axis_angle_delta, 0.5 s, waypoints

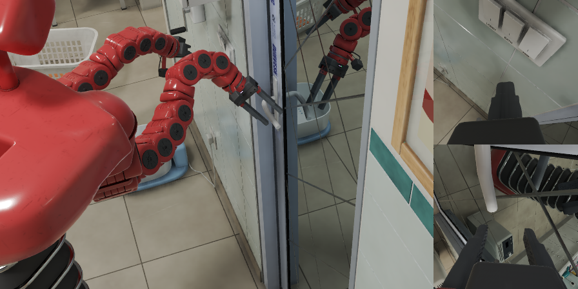R 697 -273 1128, 21 -63 -75, 41 -64 65, 46. L 848 53 1141, 67 -23 -71, -5 -96 28, 0. Camera -573 -894 2352, 61 40 -68, 47 -88 -9

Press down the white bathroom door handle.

right position: 3.8 0.9 -5.8; rotation: 0.06 -0.47 0.88 19.7; gripper: 0.6
left position: 4.2 -2.9 -3.5; rotation: -0.09 -0.97 0.24 14.7; gripper: 0.1
